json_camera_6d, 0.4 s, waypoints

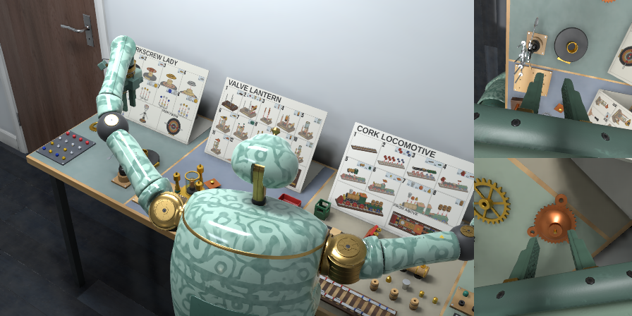R 783 243 1721, -2 80 60, -29 -58 76, 42. L -366 -178 1899, -3 80 60, 57 -48 67, 28. Base. Camera 1299, 2 -80 -60
{"right": {"position": [0.783, 0.243, 1.721], "rotation": [-0.956, 0.160, -0.246, -0.292, -0.577, 0.762], "gripper": 0.042}, "left": {"position": [-0.366, -0.178, 1.899], "rotation": [-0.821, -0.360, 0.443, 0.570, -0.479, 0.668], "gripper": 0.028}, "base": [0.000, 0.000, 0.000]}

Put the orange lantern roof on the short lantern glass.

{"right": {"position": [0.785, 0.265, 1.743], "rotation": [-0.956, 0.159, -0.246, -0.292, -0.577, 0.763], "gripper": 0.042}, "left": {"position": [-0.366, -0.178, 1.899], "rotation": [-0.821, -0.360, 0.443, 0.570, -0.479, 0.668], "gripper": 0.028}, "base": [0.000, 0.000, 0.000]}
